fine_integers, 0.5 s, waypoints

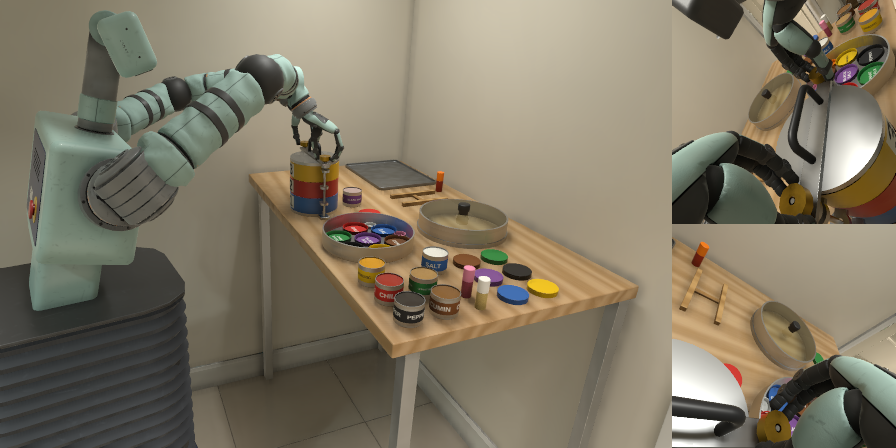R 615 16 170, -1 0 -100, 70 -72 -1, 27, tips 12 19 105, 20 59 105, 5 59 105. L 643 171 170, 0 -1 -100, -57 82 -1, 26, tips 14 -20 105, 21 -58 105, 6 -59 106. Base. Camera -41 -1049 503, 50 77 -38, 84 -54 3
61530,1570,16965,-29066,-11820,97,2706,1154,1916,10474,1977,5893,10541,506,5871,10526,64264,17094,17032,9319,-29935,210,2630,1408,-1984,10484,2073,-5841,10502,603,-5907,10569,0,0,0

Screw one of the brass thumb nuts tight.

61459,1489,17010,-20662,-23498,13,3389,1292,1536,10472,1975,6239,10542,506,6219,10525,64136,16883,17078,21519,-22586,323,3334,1309,-1600,10484,1967,-6213,10503,608,-6186,10566,9,-16,0
